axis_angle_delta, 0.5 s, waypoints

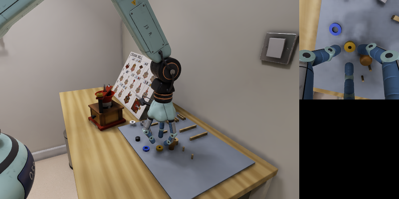R 494 -47 59, -1 1 -100, 99 -14 -1, 35, tips 0 -26 146, 23 12 147, -22 13 147. Base. Camera 210 -494 428, 43 81 -39, 89 -46 3

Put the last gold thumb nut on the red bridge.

position: 0.1 0.1 -3.6; rotation: -0.53 -0.81 0.26 0.4; gripper: 3.5; thumb: 0.0 0.0 0.0; index: 0.0 0.0 0.0; middle: 0.0 0.0 0.0
base: 0.0 0.0 0.0
